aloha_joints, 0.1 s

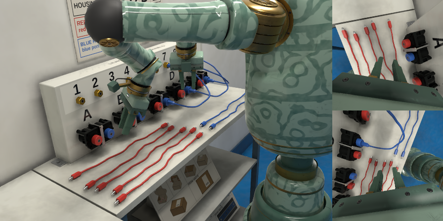R joints 93 1 -96 98 -139 119 -63, 382 31 188, 11 -19 -98, -86 -51 0, 27. L joints 112 52 -134 124 -147 83 -62, 433 314 130, 30 28 -91, 85 -50 13, 27. Torso joints 358. Base. Camera -215 914 554, 57 -72 -40, -80 -60 -6
[1.952, 0.911, -2.344, 2.162, -2.571, 1.451, -1.082, 0.25, 1.623, 0.018, -1.669, 1.718, -2.420, 2.072, -1.098, 0.25, 0.358, 0.000, 0.000, 0.000]

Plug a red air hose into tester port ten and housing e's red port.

[1.930, 1.027, -2.351, 2.121, -2.615, 1.540, -1.116, 0.25, 1.528, -0.035, -1.682, 1.658, -2.491, 2.081, -0.942, 0.25, 0.356, 0.000, 0.000, 0.000]
